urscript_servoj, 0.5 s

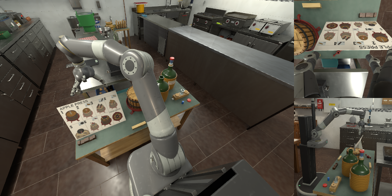R joints 4 39 47 68 -59 101 -78, 639 248 355, 0 0 -100, 6 100 0, 146, tips 0 -86 176, 30 125 157, 0 84 178, -30 123 159. Torso joints 687. Base. Camera 10 124 833, 60 -29 -75, -43 -90 0
servoj([0.0656, 0.6724, 0.8197, 1.1938, -1.0239, 1.7663, -1.3661])
rq_move(11)
set_thumb([0.000, -0.086, 0.176])
set_index([0.030, 0.125, 0.157])
set_middle([0.000, 0.084, 0.178])
set_ring([-0.030, 0.123, 0.159])
set_torso([0.687])
set_base([0.000, 0.000, 0.0000])

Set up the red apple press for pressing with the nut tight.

servoj([0.0682, 0.6725, 0.8202, 1.1940, -1.0223, 1.7653, -1.3681])
rq_move(9)
set_index([0.030, 0.125, 0.156])
set_ring([-0.030, 0.125, 0.157])
set_base([0.001, 0.000, 0.0239])
